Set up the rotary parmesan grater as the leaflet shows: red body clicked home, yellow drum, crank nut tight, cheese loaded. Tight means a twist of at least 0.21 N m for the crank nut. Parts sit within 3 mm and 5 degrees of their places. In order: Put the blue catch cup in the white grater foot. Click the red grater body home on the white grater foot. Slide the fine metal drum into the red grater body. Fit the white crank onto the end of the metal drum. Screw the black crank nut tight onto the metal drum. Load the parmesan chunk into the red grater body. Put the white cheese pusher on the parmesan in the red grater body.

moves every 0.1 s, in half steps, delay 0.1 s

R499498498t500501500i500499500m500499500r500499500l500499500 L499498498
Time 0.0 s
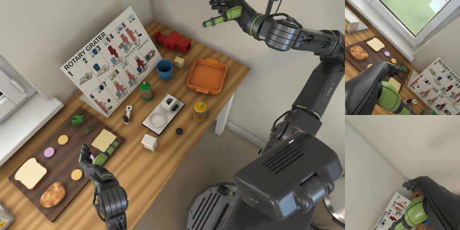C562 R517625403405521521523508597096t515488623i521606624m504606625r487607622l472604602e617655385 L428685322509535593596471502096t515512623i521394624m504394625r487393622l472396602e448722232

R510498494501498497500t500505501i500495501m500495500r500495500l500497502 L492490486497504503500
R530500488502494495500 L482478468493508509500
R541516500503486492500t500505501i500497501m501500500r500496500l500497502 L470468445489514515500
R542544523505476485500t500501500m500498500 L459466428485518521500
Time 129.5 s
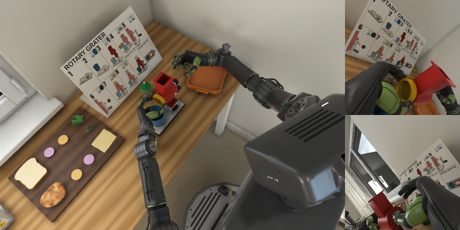C562 R492706413441499419424465555038t515520624i524573625m506573625r490541566l478539559e574701376 L469715381558520579581495441051t513489624i524424625m507422625r490457556l478458551e479712255

Lt506455487
L504500500499502498500
hold
hold
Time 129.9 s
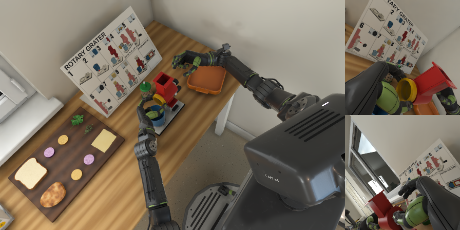C562 R492706413441499419424465555038t515520624i524573625m506573625r490541566l478539559e574701376 L469715381559519579581491442051t513488624i524424625m507422625r490457556l478458551e480713255

Lt504465492i497516497m499516496
Lt501488499i499505499m500506499
Lt500501500i500499500m500499500
Lt500503500i500497500m500497500
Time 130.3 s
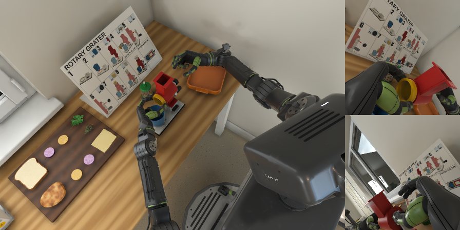C562 R492706413441499419424465555038t515520624i524573625m506573625r490541566l478539559e574701376 L469715381559519578581491442052t514490624i524423625m507422625r490457556l478458551e479712255

Lt500504499i500495500m500495500
R501496497 Lt501513499i500483500m500484500r500502504l500501502
Lt501512500i500483500r500501503l500502505
Lt501507501i500490500m499491500r500502507l500501504
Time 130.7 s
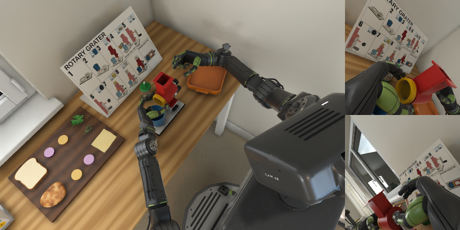C562 R493706414441499419424465555038t515520624i524573625m506573625r490541566l478539559e574701376 L469715381559519578580491441073t514499624i524411626m507410626r490458558l478459553e479712255

Lt501500501r500500504
Lr500500504l501500502
Lr500500502
Lt500499500r500500502l500500502
Ll500500502
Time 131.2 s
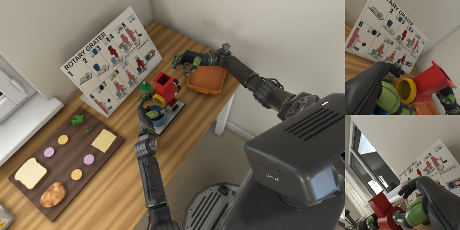C562 R492706414441499419424465555038t515520624i524573625m506573625r490541566l478539559e574701376 L469715381559519578580491441081t515502625i524405625m506405626r490459564l479460557e479712255

Lr500501501
Lr500501501
R502496499t500494500i500507500m500507500 L500496494r500501501l500501501
R510490509t500486500i500514500m500514500 L485486474
R523484519501502497500 L463476448
R533488523501506493500m500507500 L446468423l501500500
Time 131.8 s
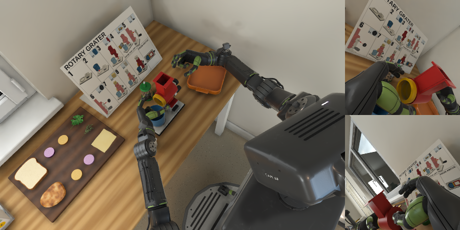C562 R493706415441499419424465555051t515514624i524580625m506580625r490541566l478539559e574700377 L468714379559520578580491441081t515501625i524405625m506405626r490460566l478461559e479713253

R537498521502512488500 L437464407500500500500
R531504517500518485500 L436462399496494502500
R522508517501522482500 L437460396493488505500
R508510514500522480500 L443458394489484509500
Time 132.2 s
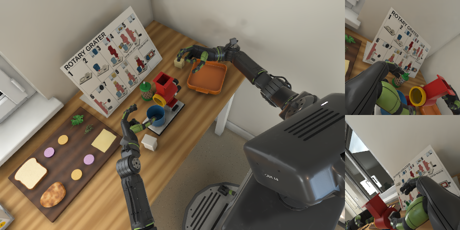C562 R500705420435505425427471562066t515506624i524587625m506587625r490541566l478539559e583700376 L454708360557521579582491443081t515501625i524405625m506405626r490460566l479461559e471712237

R496510512500524478500 L445458395487482510500
R487512510500526478500e543496493 L444456393485478511500
R482512508501526478500e538492497 L445456395483476511500
R476512506501524478500 L445454395481478512500
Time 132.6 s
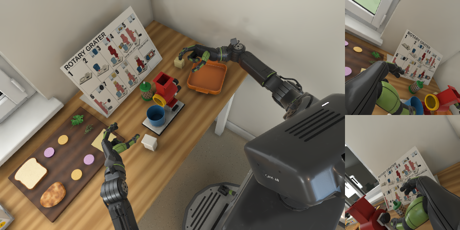C562 R499709424424516437435482574066t515506624i524587625m506587625r490541566l478539559e593700374 L441699338544533584590492456081t515501625i524405625m506405626r490460566l479461559e469709220

R472510505500524478500 L446454397481480512500
R467510505500524480500 L444452398481480512500
R466510506501522482500 L446456401481482512500
R466508506501520482500 L448464418483488511500
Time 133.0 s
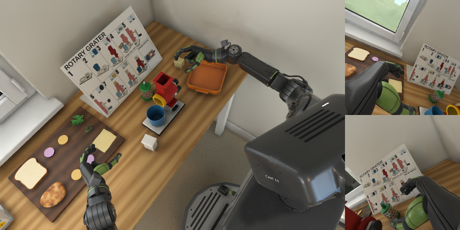C562 R493712426417529452448492585066t515506624i524587625m506587625r490541566l478539559e598697375 L428690315526548584596496472081t515501625i524405625m506405626r490460566l479461559e465702205

R470504506500518485500 L454472441487492510500
R479502507501512491500 L472484469492496508500
R487500505500506496500
R494498502 L501498497500500500500
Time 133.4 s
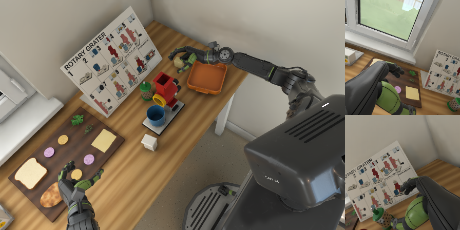C562 R486714428416538462458497591066t515506624i524587625m506587625r490541566l478539559e598691380 L418685302517558580598500479081t515501625i524405625m506405626r490460566l479461559e461694196

R500498500
hold
hold
B500500499
B497499489
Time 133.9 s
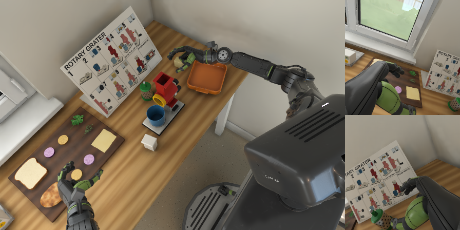C562 R485715429416539463459497591066t515506624i524587625m506587625r490541566l478539559e598690381 L418685302517558580598500479081t515501625i524405625m506405626r490460566l479461559e461693196

B493498472
B490497460
B490497460
B493497472
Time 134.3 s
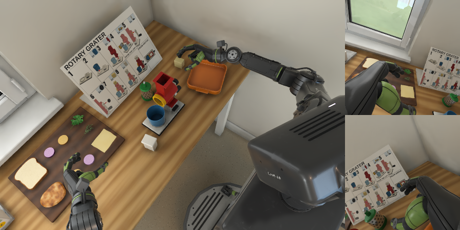C562 R499715433413539469465497594066t515506624i524587625m506587625r490541566l478539559e608690377 L423685311523558578596500472081t515501625i524405625m506405626r490460566l479461559e459693202

hold
hold
hold
hold
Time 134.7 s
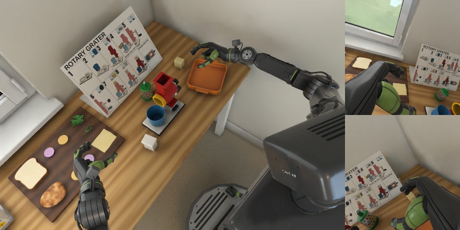C562 R510715435412539473470497595066t515506624i524587625m506587625r490541566l478539559e615690373 L428685317526558577595500467081t515501625i524405625m506405626r490460566l479461559e457694206

hold
hold
hold
hold
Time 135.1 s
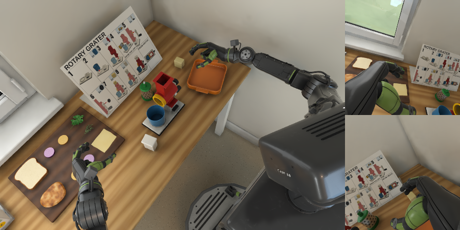C562 R509715435412539473470497595066t515506624i524587625m506587625r490541566l478539559e615690373 L427685317526558577595500467081t515501625i524405625m506405626r490460566l479461559e457694206

hold
hold
R506486493
R513474490501502497500
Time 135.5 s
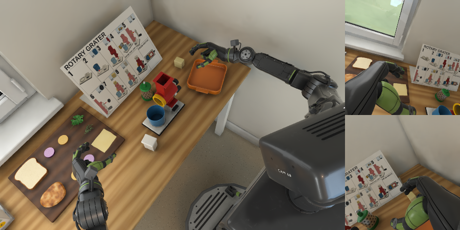C562 R509715435412539473470497595066t515506624i524587625m506587625r490541566l478539559e615690373 L427685317526558577595500467081t515501625i524405625m506405626r490460566l479461559e457694206

R519466494501504493500
R519468499500508489500
R514476507499510487500e520434526
R508486514501512487500e505470513
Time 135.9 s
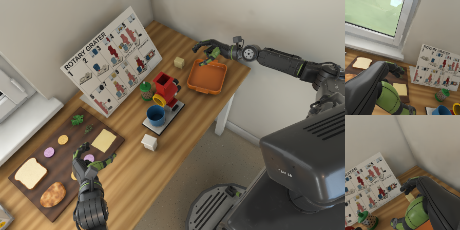C562 R512709434413544477473498596066t515506624i524587625m506587625r490541566l478539559e622679378 L427685317526558577595500467081t515501625i524405625m506405626r490460566l479461559e457694206

R501496517499516483500
R497504525500522480500
R494510533501526478500
R491516534501528476500
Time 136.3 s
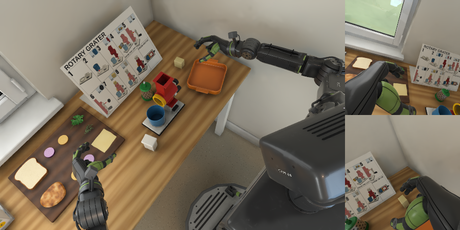C562 R513709439417554487485501599066t515506624i524587625m506587625r490541566l478539559e620678379 L427685317526558577595500467081t515501625i524405625m506405626r490460566l479461559e457694206

R485520532498530475500
R481524527498532475500
R477526523501532476500
R475528519501530476500
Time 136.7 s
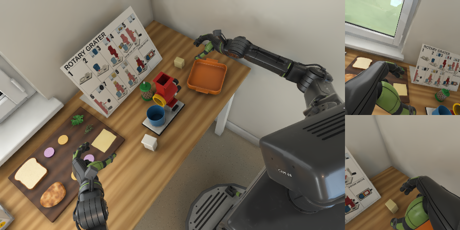C562 R511714447427569504508503600066t515506624i524587625m506587625r490541566l478539559e608687379 L427685317526558577595500467081t515501625i524405625m506405626r490460566l479461559e457694206

R471530514499530477500e417516504
R467530509497530477500
R468526502499526481500
R470524495498518486500
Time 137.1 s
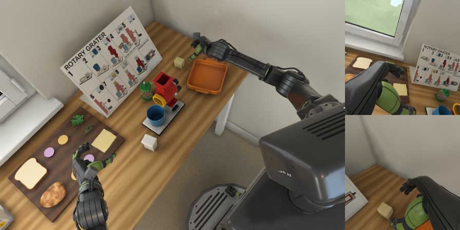C562 R505722451443580517531502595066t515506624i524587625m506587625r490541566l478539559e591692379 L427685317526558577595500468081t515501625i524405625m506405626r490460566l479461559e458693206

R480516493499510492500
hold
hold
R502498499500500500500
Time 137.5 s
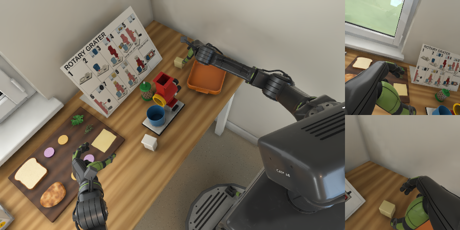C562 R501726450450584521540500592066t515506624i524587625m506587625r490541566l478539559e581693378 L427685317526558577595500467081t515501625i524405625m506405626r490460566l479461559e458693206

R502498499
R496504500500502500500
R483526505500508500500
R466548512502512499500
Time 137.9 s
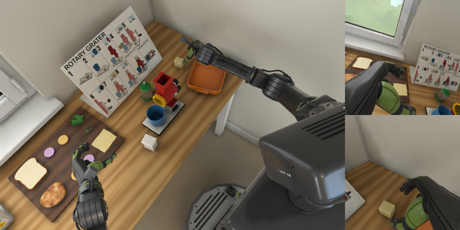C562 R501726451451584521540500592066t515506624i524587625m506587625r490541566l478539559e581693378 L427685317526558577595500467081t515501625i524405625m506405626r490460566l479461559e458693206

R459560515502512499500
R461558516500508500500
R472544512
R486526508
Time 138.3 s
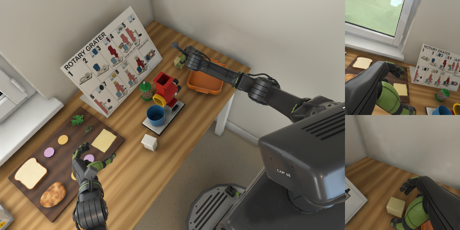C562 R492739454453585525547500588066t515506624i524587625m506587625r490541566l478539559e566693375 L427685317526558577595500468081t515501625i524405625m506405626r490460566l479461559e458693206

R497510503
R500500500
hold
hold
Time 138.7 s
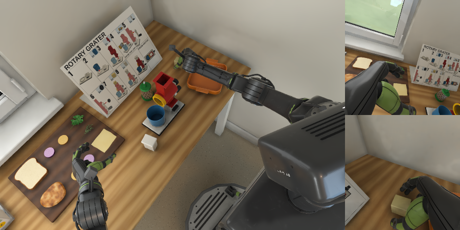C562 R490743455453585525547500588066t515506624i524587625m506587625r490541566l478539559e562692374 L427685316526558577595500467081t515501625i524405625m506405626r490460566l479461559e458693206

hold
hold
R504498500
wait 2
Rt500503500i500498500m500499500
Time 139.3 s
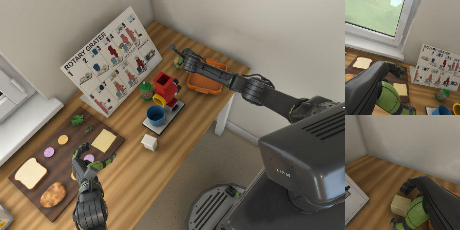C562 R490743455453585525547500588066t515506624i524587625m506587625r490541566l478539559e562692374 L427685317526558577595500467081t515501625i524405625m506405626r490460566l479461559e458693206

Rt500507500i500494500m500495500
hold
Rt500505500i500494500m500495500
Rt500504500i500495500m500495500
Rt500504500i500495500m500495500
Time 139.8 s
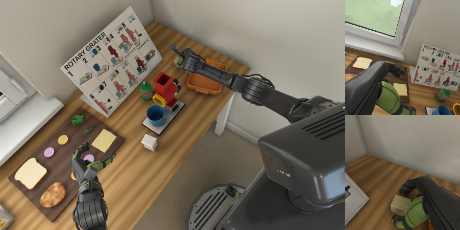C562 R491743455453585525547500588054t515513624i524581625m506582625r490541566l478539559e562692374 L427685317526558577595500467081t515501625i524405625m506405626r490460566l479461559e458693206

Rt500504500i500495500m500495500
Rt500504500i500495500m500496500
Rt500504500i500496500m500496500
Rt500504500i500496500m500496500
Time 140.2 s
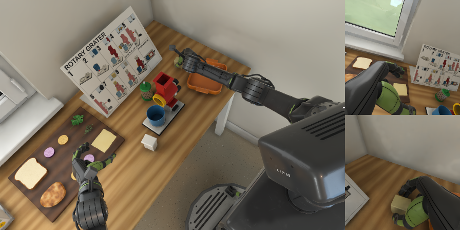C562 R491743455453585525547500588043t515517624i524575625m506576625r490541566l478539559e562692374 L427685317526558577595500467081t515501625i524405625m506405626r490460566l479461559e458693206

Rt500504500i500496500m500496500
Rt500504500i500496500m500496500
Rt500504500i500496500m500496500
Rt500504500i500496500m500496500
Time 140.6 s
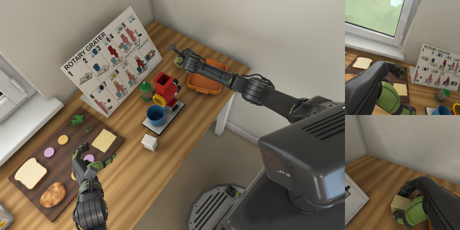C562 R491743455453585525547500588033t515522624i524570625m506571625r490541566l478539559e562692374 L427685317526558577595500467081t515501625i524405625m506405626r490460566l479461559e458693206

Rt500504500i500496500m500496500
Rt500499500i500501500m500496500
Rt500502500i499500500m501500500
Rt501508498i499497499m500499499r500500499l500500499
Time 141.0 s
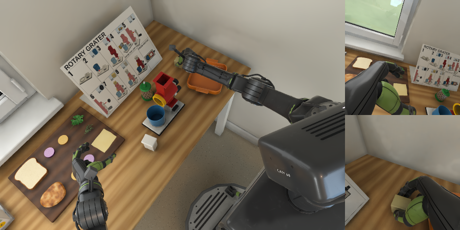C562 R491743455453585525547500588029t515523625i524567625m506567625r490541566l478539559e562692374 L427685317526558577595500467081t515501625i524405625m506405626r490460566l479461559e458693206

Rt501514497i499494499m500497499r500500497l501500497
Rt501514497i499493499m499494498
Rr500500497l501501497
Ri499493498m500493498r500500497l501500498
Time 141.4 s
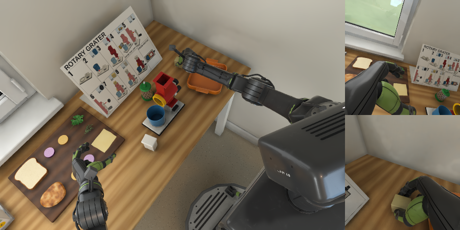C562 R490743455453585525547500588026t515526624i523567625m506568625r490541563l479539557e562692374 L427685317526558577595500467081t515501625i524405625m506405626r490460566l479461559e458693206

Rl500500498
Rm500494498r500500497l500500498
hold
Rr500501497l500501498
R501488497500498500500
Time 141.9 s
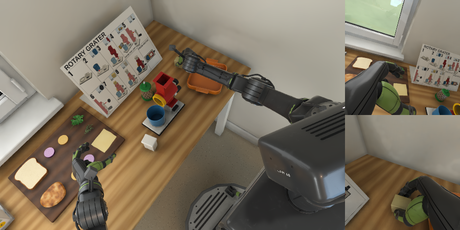C562 R490743455453585525547500588026t515525624i523567625m507567625r490541559l479540554e562692374 L427685317526558577595500467081t515501625i524405625m506405626r490460566l479461559e458693206

R500472496500494500500
R499450492501486502500r500501498l500501498
R497432484501476502500e546494522
R495418472500468500500e552488526
